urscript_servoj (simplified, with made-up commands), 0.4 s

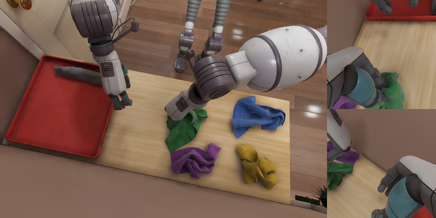R joints 66 42 -13 107 52 -91 18, 760 -320 171, -3 13 -99, 98 17 0, 42, tips 22 27 153, 30 89 154, 6 89 154. L joints 121 16 -94 81 86 -72 19, 769 -110 126, -25 27 -93, -63 68 37, 0, tips 19 -49 153, 30 -60 154, 5 -61 155. Torso joints 400. Base. Camera 980 -177 765, -29 -1 -96, -14 99 3
right: servoj([1.1570, 0.7317, -0.2184, 1.8747, 0.9161, -1.5872, 0.3138])
right: rq_move(166)
right: set_thumb([0.022, 0.027, 0.153])
right: set_index([0.030, 0.089, 0.154])
right: set_middle([0.006, 0.089, 0.154])
left: servoj([2.1059, 0.2787, -1.6430, 1.4174, 1.5061, -1.2485, 0.3332])
left: rq_move(255)
left: set_thumb([0.019, -0.049, 0.153])
left: set_index([0.030, -0.060, 0.154])
left: set_middle([0.005, -0.061, 0.155])
set_torso([0.400])
set_base([0.000, 0.000, 0.0000])

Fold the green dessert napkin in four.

right: servoj([1.1575, 0.7317, -0.2192, 1.8751, 0.9153, -1.5877, 0.3142])
right: set_index([0.030, 0.088, 0.154])
left: servoj([2.1315, 0.3595, -1.6268, 1.5537, 1.4054, -1.1902, 0.5552])
left: set_thumb([0.026, -0.085, 0.137])
left: set_index([0.028, -0.037, 0.143])
left: set_middle([0.007, -0.050, 0.148])
